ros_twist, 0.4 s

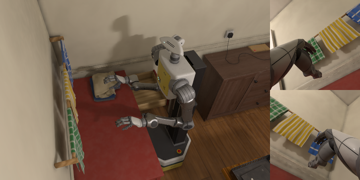R 511 -200 1031, 93 4 -37, 37 1 93, 79, tips 11 3 134, 25 99 136, 7 99 135, -11 99 132. L 513 210 1030, 90 -5 -42, -42 2 -91, 79, tips 11 -3 134, 25 -98 136, 7 -99 135, -11 -99 131. Base. Camera 671 1047 2328, -20 -64 -74, -96 30 0

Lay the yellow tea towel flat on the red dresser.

right_twist: {linear: {x: 0.113, y: 0.022, z: 0.037}, angular: {x: 0.00, y: -0.12, z: 0.08}}
right_gripper: {position: 0.075}
right_thumb: {thumb_x: 0.000, thumb_y: 0.005, thumb_z: 0.000}
right_index: {index_x: -0.001, index_y: -0.004, index_z: 0.000}
right_middle: {middle_x: 0.000, middle_y: -0.003, middle_z: 0.000}
right_ring: {ring_x: 0.000, ring_y: -0.003, ring_z: 0.000}
left_twist: {linear: {x: 0.118, y: -0.035, z: 0.037}, angular: {x: -0.02, y: -0.16, z: -0.13}}
left_gripper: {position: 0.079}
left_thumb: {thumb_x: 0.000, thumb_y: 0.000, thumb_z: 0.000}
left_index: {index_x: 0.000, index_y: 0.000, index_z: 0.000}
left_middle: {middle_x: 0.000, middle_y: 0.000, middle_z: 0.000}
left_ring: {ring_x: 0.000, ring_y: 0.000, ring_z: 0.000}
cmd_vel: {linear: {x: 0.000, y: 0.000}, angular: {z: 0.000}}
